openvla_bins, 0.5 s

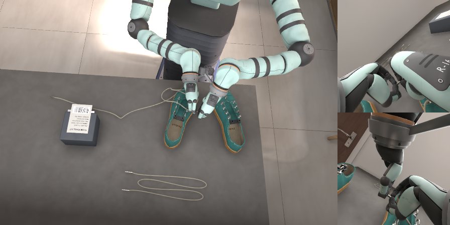R 98 1 1010, 13 84 52, -19 54 -82, 0, tips 15 31 90, 16 43 91, 5 37 58. L 117 3 1012, -27 36 89, 28 -86 43, 0, tips 15 -32 90, 16 -43 92, 5 -37 53. Base. Camera 1014, 6 -39 -92

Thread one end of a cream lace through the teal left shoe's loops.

128 128 128 128 128 128 2 128 128 128 128 128 128 128 128 127 136 127 121 130 128 128 18 128 136 129 127 119 129 128 128 130 128 128 128
